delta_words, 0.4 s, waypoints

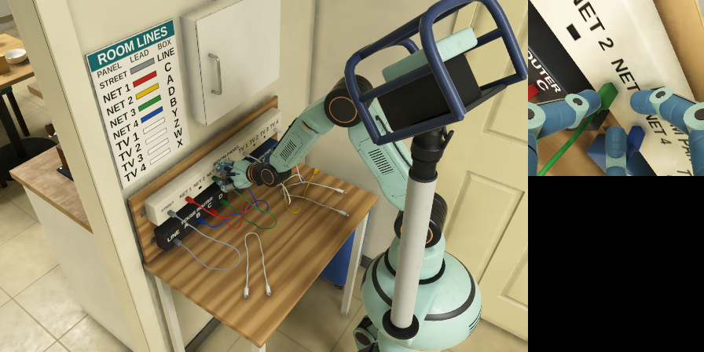R -146 970 1155, -70 49 52, 33 -43 84, 28, tips 0 -22 147, 19 11 146, -19 11 147. Base. Camera 1200, 0 64 76, 100 1 0

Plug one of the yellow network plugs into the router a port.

R right 69 up 38 away 25 tipnear 1 cw 10 tipleft 2 open 1t500501500i500500500m500500500 B500500500
